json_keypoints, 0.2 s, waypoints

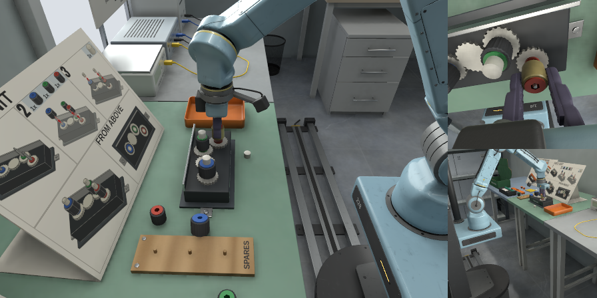R 536 -73 83, 1 0 -100, 0 -100 0, 26. Camera 499 474 491, 3 -77 -64, -100 -3 -1
{"arm": {"points": [534.8, -72.8, 203.1, 536.0, -49.6, 83.1, 536.0, -96.1, 83.1]}}

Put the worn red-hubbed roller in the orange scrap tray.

{"arm": {"points": [534.7, -72.7, 232.1, 536.0, -62.8, 112.1, 536.0, -82.8, 112.1]}}
